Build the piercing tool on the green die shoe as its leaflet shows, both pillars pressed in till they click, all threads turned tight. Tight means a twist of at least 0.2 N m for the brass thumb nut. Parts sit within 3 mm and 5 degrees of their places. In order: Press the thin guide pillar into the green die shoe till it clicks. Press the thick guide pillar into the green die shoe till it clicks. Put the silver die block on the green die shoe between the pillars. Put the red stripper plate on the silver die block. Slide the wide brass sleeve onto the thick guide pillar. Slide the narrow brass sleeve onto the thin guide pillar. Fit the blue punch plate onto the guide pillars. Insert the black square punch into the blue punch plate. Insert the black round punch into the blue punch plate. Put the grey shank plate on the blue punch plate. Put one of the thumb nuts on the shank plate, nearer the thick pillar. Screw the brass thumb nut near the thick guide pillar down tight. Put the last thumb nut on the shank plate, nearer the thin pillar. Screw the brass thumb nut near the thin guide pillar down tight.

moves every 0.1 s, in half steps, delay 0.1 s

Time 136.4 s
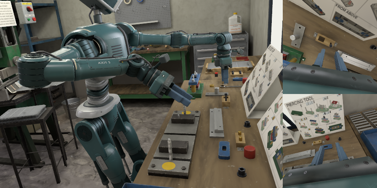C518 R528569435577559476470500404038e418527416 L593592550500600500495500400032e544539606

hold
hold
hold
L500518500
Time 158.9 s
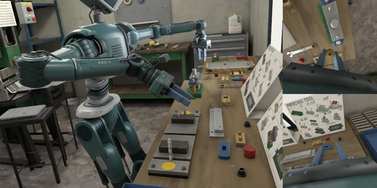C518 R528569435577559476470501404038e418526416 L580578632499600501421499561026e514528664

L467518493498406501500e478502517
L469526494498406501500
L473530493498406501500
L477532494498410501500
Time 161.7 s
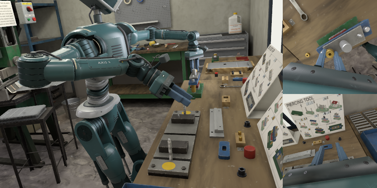C518 R528569435577559476470500404038e418526416 L570593629499600500413500451026e508530668

hold
hold
L500502500500544500500
L500502500500590500500
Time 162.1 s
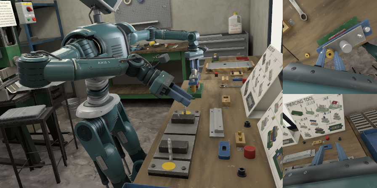C518 R528569435577559476470501404038e418526416 L570593629499600500411499454026e508531668

L500502500500608500500
L500502500500608500500e504496499
L500502500500608500500
L500502500502610499500
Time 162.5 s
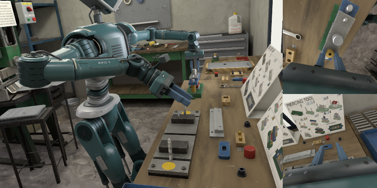C518 R528569435577559476470500404038e418526416 L570593629499600500404499530026e508530668

L500502500502610499500
L498504501501608502500
L498504501501608502500
L498504501502608501500
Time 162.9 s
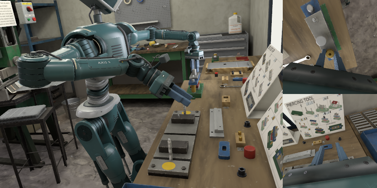C518 R528569435577559476470501404038e418526416 L571593629499600500455500589026e508531668

L498504501502608501500
L499504502502610501500e501494502
L499504502502610501500
L499504502502608501500
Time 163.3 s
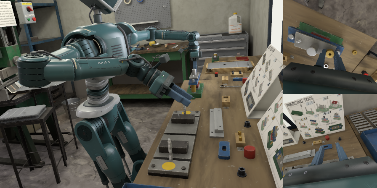C518 R528570435577559476470501404038e418526416 L571593629500600500533500594026e508530668

L499504502502608501500
L499504502502610501500
L499504502502610499500
L499504504502608499500
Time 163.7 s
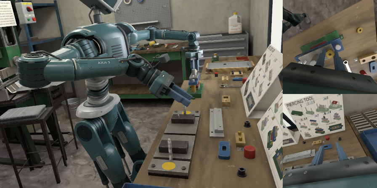C518 R528569435577559476470501404038e418526416 L570593628499600500591501542026e508530668

L499504504502608499500
L501504504502608499500
L501504504502608499500e501494502
L501504504502610499500
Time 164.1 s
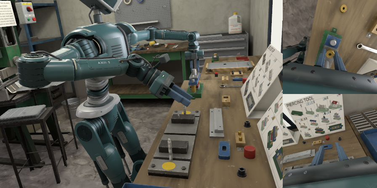C518 R528569435577559476470501404038e418526416 L570593628499600500594501465026e508530668

L501504504502610499500
L501504504502608499500
L501504504502608499500
L501504504502608499500
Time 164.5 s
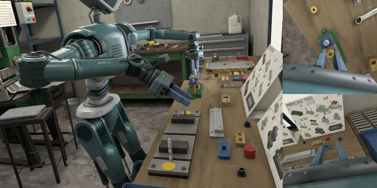C518 R528569435577559476470501404038e418527416 L570593629499600500540500408026e508530668

L501504502502610499500
L502504501502602499500
L502504501500564500500
L502504501499524498500
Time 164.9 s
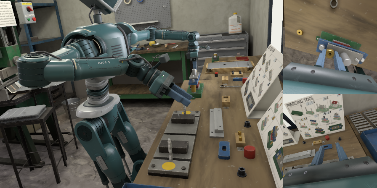C518 R528569435577559476470501404038e418527416 L570593629499600500467500406026e508531668

hold
hold
L502504501500498500510
L502504501502498499508
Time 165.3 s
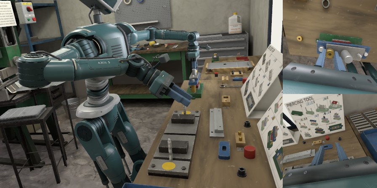C518 R528569435577559476470501404038e418527416 L570593629499600500462500407027e508531668

L500502500
hold
L500498500500492500500
L500500500498456501500
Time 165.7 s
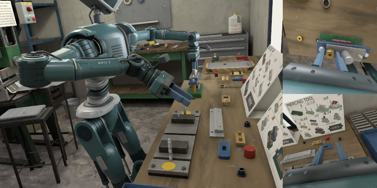C518 R528569435577559476470501404038e418527416 L570594629499600501463500407034e508531668

L500500500498416499500e499494502
L501500502499396498500
L500498500500392500500
L500500500500392500500
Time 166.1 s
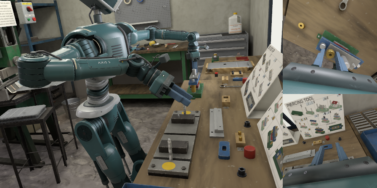C518 R528569435577559476470501404038e418526416 L570594629500600500523500403034e508530668

L500500500500392500500
L500500500500392500500
L500500500500390500500
L500500500500390500500
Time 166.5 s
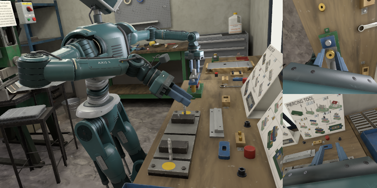C518 R528569435577559476470500404038e418526416 L570594629499600500586501448034e508531668

L500500500500392500500e502492501
L502500499499392498500
L502498499499392498500
L500500500500390500500
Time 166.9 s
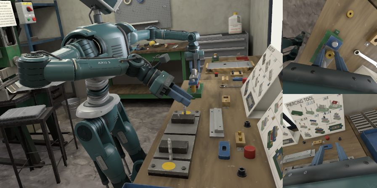C518 R528570435577559476470500404038e418526416 L571594629500600500597500526034e508530668

L498500501500392500500
L500500500500392500500
L500500500500390500500
L500500500500392500500
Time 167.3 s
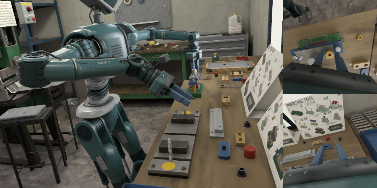C518 R528569435577559476470500404038e418526416 L570594629499600501549500587034e508530668

L500500500499392498500
L500500500499390498500
L500500500498392499500
L500500500498392501500e501492502
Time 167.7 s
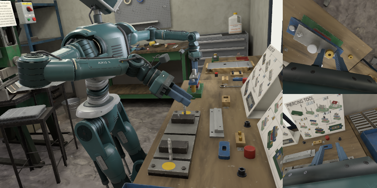C518 R528569435577559476470500404038e418526416 L570594629499600501471499596034e508531668

L500500500500392500500
L500498500500392500500
L500500500500400500500
L500500500500436500500
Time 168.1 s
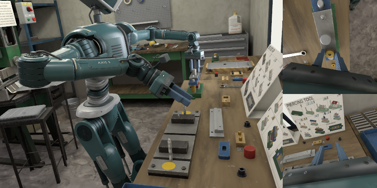C518 R528569435577559476470501405038e418526416 L570593629499600500412499547034e508530668

L500500500500476500500
hold
L500500500
L500500500500500500466
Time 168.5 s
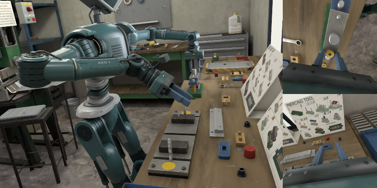C518 R528569435577559476470500404038e418526416 L570593629499600500404499529034e508530668

hold
hold
hold
L500500500500508500500
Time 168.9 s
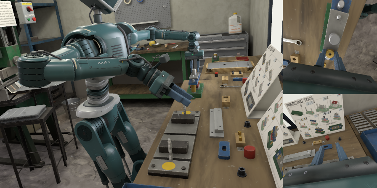C518 R528569435577559476470500404038e418526416 L570593629499600500404499529026e508530668

L500500500500546500500
L500500500500584500500
L498500501500604500500
L498500501500608500500
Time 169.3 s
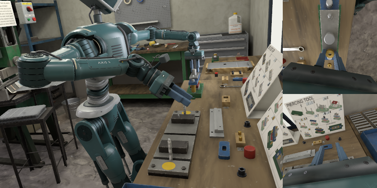C518 R528569435577559476470500404038e418526416 L571593629499600500424499565026e508530668

L498500501500610500500
L498500501501608502500
L498500501501608502500
L498500501501608502500e501494502
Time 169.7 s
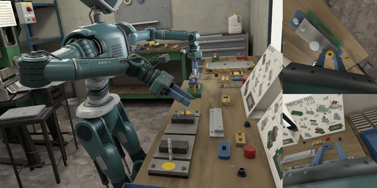C518 R528570435577559476470500404038e418526416 L571593629499600500493500600026e508531668

L499500502502608501500
L499500502502608501500
L499500502501608502500
L499500502502608499500
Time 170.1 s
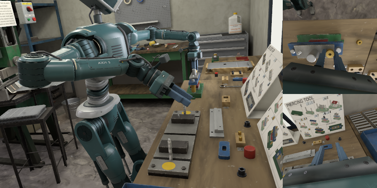C518 R528570435577559476470501404038e418527416 L571594628499600500567500574026e508530668

L499500504502610499500
L499500504502610501500
L499500504502608501500
L499500504502608499500e501492502
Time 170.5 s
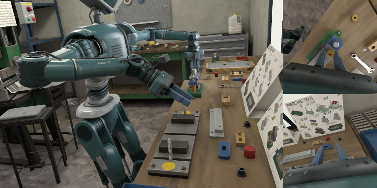C518 R528570435577559476470501404038e418527416 L570594628499600500600501503026e508531668

L499500504502608499500
L501500504502608499500
L501500504502608499500
L501500504502608499500
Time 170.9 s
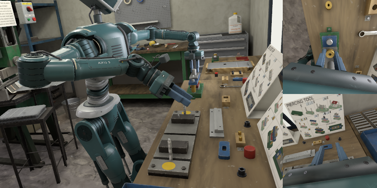C518 R528569435577559476470501404038e418526416 L570594628499600500572500431026e508530668

L501500504502606499500
L503500503502608499500
L503500503502608499500
L502500501502602499500
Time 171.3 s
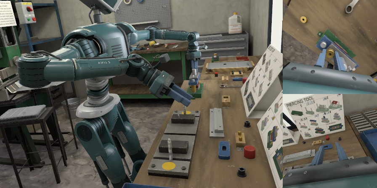C518 R528569435577559476470501404038e418526416 L570594629499600500501500400026e508530668

L502500501502564499500
L502500501502524499500
hold
hold
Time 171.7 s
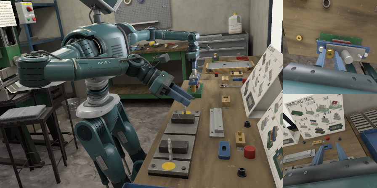C518 R528569435577559476470501404038e418526416 L570594629499600500463499407026e508531668

L502500501501500498510
L502500501501500498508
hold
hold
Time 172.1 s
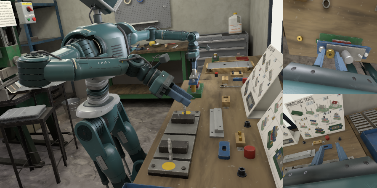C518 R528569435577559476470500404038e419526416 L570594629500600500463500407034e508531668

L499500498500492500500
L500500500500454500500
L500502500500414500500
L500502500500396500500e502492501
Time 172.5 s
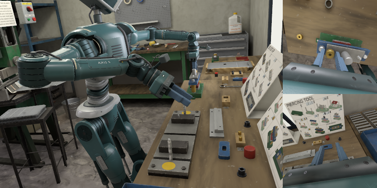C518 R528569435577559476470500404038e418526416 L570594629500600500484500401034e508531668

L500500500500392500500
L500498500500392500500
L500500500500392500500
L500500500499392498500
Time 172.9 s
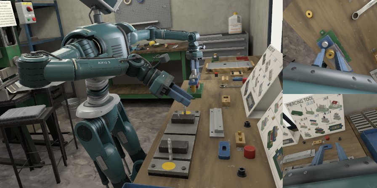C518 R528569435577559476470500404038e418526416 L570594629499600501559501419034e508530668

L500500500499392498500
L500500500500392500500
L500500500500392500500
L500500500500392500500
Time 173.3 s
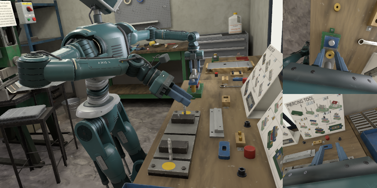C518 R528569435577559476470500404038e418526416 L570594629499600501599501487034e508531668

L498500501499392498500
L500500500499392498500
L500500500498392501500e501494502
L500500500498390501500
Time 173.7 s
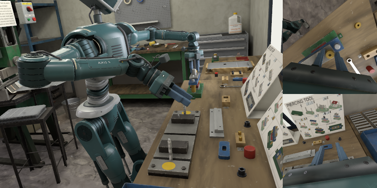C518 R528569435577559476470500404038e418526416 L570594629500600501579500562034e508530668

L500500500500392500500
L500500500500392500500
L500500500500392500500
L500500500500392500500
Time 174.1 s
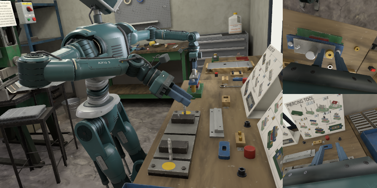C518 R528569435577559476470500404038e418527416 L570594629499600500511500599034e508531668

L500500500499392498500
L500500500499392498500
L500500500500390500500e501492502
L500500500500392500500
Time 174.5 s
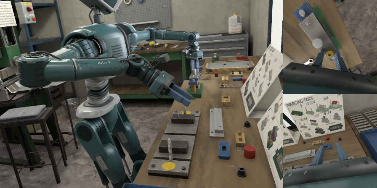C518 R528569435577559476470500404038e418526416 L570594629499600500436499577034e508530668

L500500500499400498500
L500500500500436500500
hold
hold
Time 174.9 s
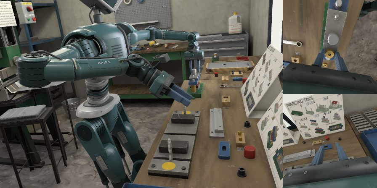C518 R528569435577559476470500404038e418526416 L570594629499600501404499529034e509530668

hold
L498500501500500500466
hold
hold
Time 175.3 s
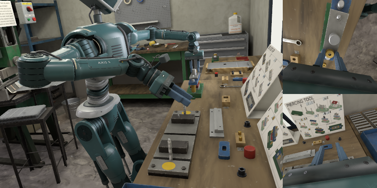C518 R528569435577559476470500404038e418526416 L570594629499600500404499529026e508530668

hold
L500502500500524500500
L500502500500566500500
L500502500500598500500
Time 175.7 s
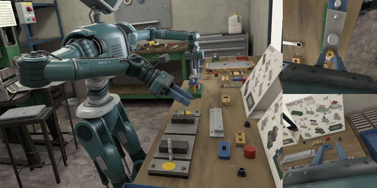C518 R528569435577559476470501404038e418526416 L570594629499600501413499549025e508530668

L500502500500608500500
L498502501500608500500
L498502501500608500500
L498502501501608502500
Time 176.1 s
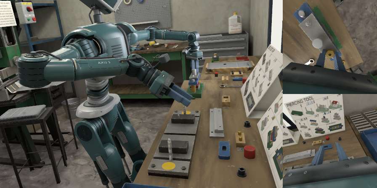C518 R528570435577559476470501404038e418526416 L570594629500600500474500596025e508531668

L498502501501608502500
L499502502501610502500
L499502502501610502500e504496499
L499502502502608501500
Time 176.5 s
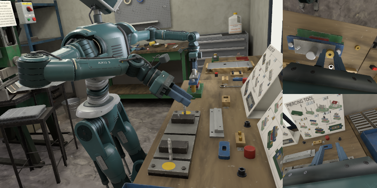C518 R528570435577559476470501404038e418526416 L571594629500600500551500586025e508530668

L499502502502608501500
L499502502501608502500
L499502502501608502500
L499502502502608499500
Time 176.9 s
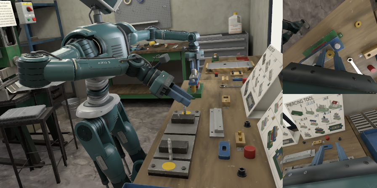C518 R528570435577559476470501404038e418526416 L570594629499600500597501524025e508531668

L499502502502608499500
L501502502502608501500e501494502
L501502504502610501500
L501502504500608500500
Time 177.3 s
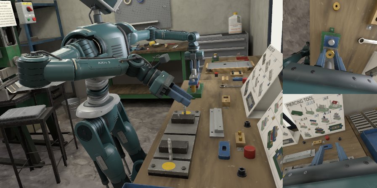C518 R528570435577559476470501404038e418526416 L570594629500600500585501447025e508530668

L501502502500608500500
L501502502502608499500
L501502502502610499500
L501502502502610501500
